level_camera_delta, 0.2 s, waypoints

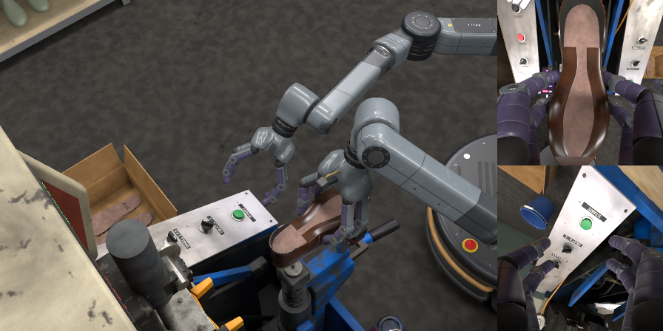R -115 1463 893, -52 73 -44, 84 36 -40, 95, tips 22 -57 176, 22 57 176, -22 57 176, -22 -57 176. L 59 1214 649, -37 89 -26, -60 -1 80, 61, tips 22 42 175, 22 -39 176, -22 -42 175, -22 40 175. Camera 2130, -7 83 55, 100 8 0

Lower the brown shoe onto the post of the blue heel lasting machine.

R500500500499500500501t500499500i500500500m500500500r500500500 L501521501500501501485t500469491i502543483m502543486r502458486
